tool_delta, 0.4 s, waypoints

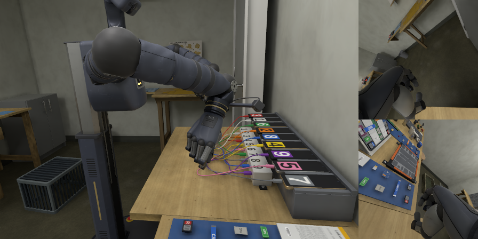R 53 285 540, -18 98 8, -43 -1 -90, 6, tips 17 32 107, 18 63 108, 6 43 74, -10 40 66, -21 39 59. L 130 284 1359, -19 98 -5, 26 0 -97, 6, tips 18 -32 106, 18 -62 108, 6 -44 74, -10 -40 66, -22 -39 60. Base. Camera 432, -1 28 96, 100 5 0

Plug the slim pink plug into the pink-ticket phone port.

done
